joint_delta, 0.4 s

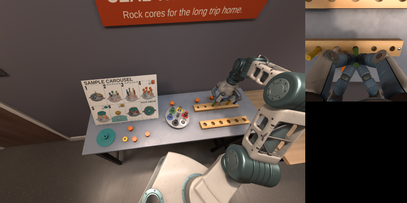R joints 23 -40 24 97 0 59 -66, 599 56 110, 0 0 -100, 13 99 0, 8, tips 0 -13 157, 13 0 157, 0 14 157, -14 0 157. Torso joints 553. Base. Head 31 55. Camera 2 200 714, 49 29 -82, 51 -86 0

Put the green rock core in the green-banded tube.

R463455400521502581510492t500509495i485500492m500484492r514500493
